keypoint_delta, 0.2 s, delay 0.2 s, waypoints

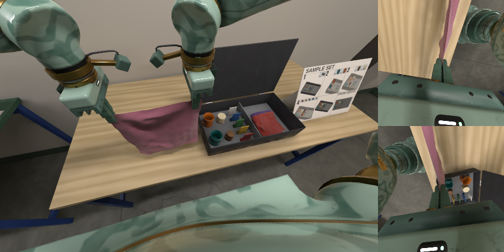R 18 269 269, 0 100 0, -22 0 98, 2. L -212 268 216, -1 100 0, 21 0 -98, 2. Base. Head -14 55. Camera 604, 0 82 57, 100 0 0

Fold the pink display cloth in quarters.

R500502497500500505502500497 L499501497501501505502501497 B500500500 E501500
